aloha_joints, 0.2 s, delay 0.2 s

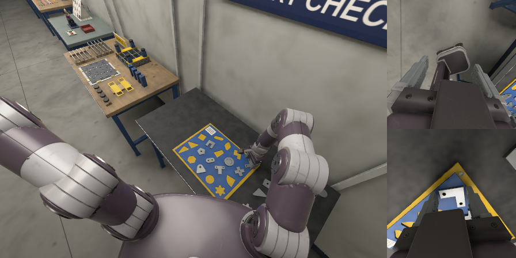R joints 13 53 31 81 -1 14 60, 443 -276 31, 1 -1 -100, -95 -31 -1, 61. L joints 68 14 34 115 0 17 -11, 169 461 195, 0 0 -100, 84 -54 0, 94. Torso joints 859. Base. Camera 16 10 877, 59 8 -80, 13 -99 0
[1.193, 0.244, 0.588, 2.013, -0.007, 0.293, -0.188, 1.00, 0.223, 0.927, 0.548, 1.414, -0.011, 0.241, 1.047, 0.65, 0.859, 0.000, 0.000, 0.000]

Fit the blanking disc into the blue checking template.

[1.193, 0.243, 0.589, 2.015, -0.007, 0.292, -0.187, 1.00, 0.313, 0.842, 0.547, 1.475, -0.007, 0.267, 0.895, 0.65, 0.859, 0.000, 0.000, 0.000]
